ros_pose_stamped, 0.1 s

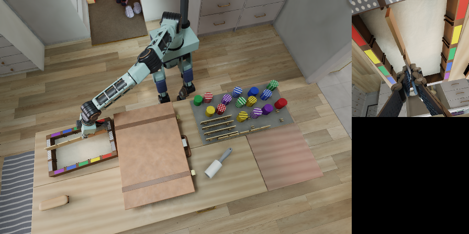R 379 -708 124, -5 -51 -86, 99 -10 0, 4. Base. Camera 862 -358 1116, -34 15 -93, 42 91 -1
pose: {position: {x: 0.3791, y: -0.7081, z: 0.1241}, orientation: {x: 0.716, y: 0.647, z: -0.195, w: 0.178}}
gripper: {position: 0.0038}
base: {forward: 0.0000, left: 0.0000, turn_left: 0.000}

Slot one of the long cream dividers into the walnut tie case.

pose: {position: {x: 0.3707, y: -0.7091, z: 0.1151}, orientation: {x: 0.717, y: 0.643, z: -0.200, w: 0.178}}
gripper: {position: 0.0000}
base: {forward: 0.0000, left: 0.0001, turn_left: 0.000}
